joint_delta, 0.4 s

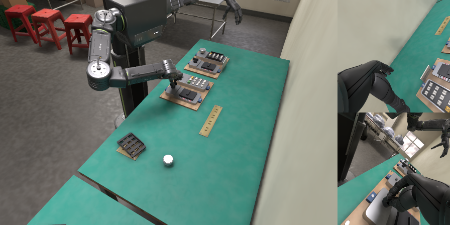R joints 70 43 -89 115 105 -55 -51, 352 -30 70, -7 8 -99, -37 92 10, 0, tips 6 31 103, 20 40 104, 8 48 106, -8 36 47, -18 35 43. L joints -64 63 91 126 89 -80 10, 328 465 264, 0 0 -100, -100 0 0, 81, tips 13 10 103, 18 -89 104, 3 -90 105, -11 -90 102, -24 -88 86. Torso joints 696. Base. Camera 985 -664 763, -50 48 -72, 69 73 0

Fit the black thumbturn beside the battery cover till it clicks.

R490499496493494505493500t511526488i497489495m495483490r500500500l500500500 L500501499499500500500500 B500500500
